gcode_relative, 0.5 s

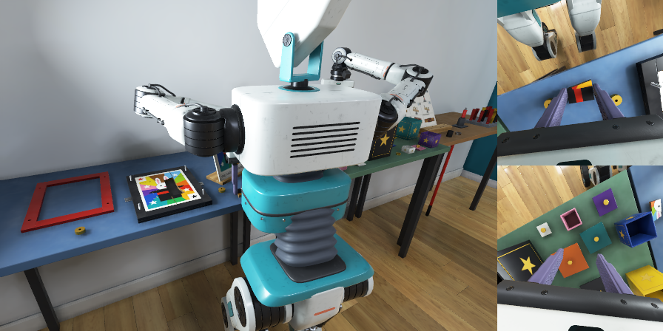R 450 -400 1028, 0 0 -100, 43 90 0, 74. L 271 65 838, 0 0 -100, 5 100 0, 58. Base. Camera -529 346 1323, 85 -31 -42, -33 -94 3

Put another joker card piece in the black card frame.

T2 G91 G1 X0.5 Y2.6 Z25.6 A0.0 B0.0 C0.7 S50.9
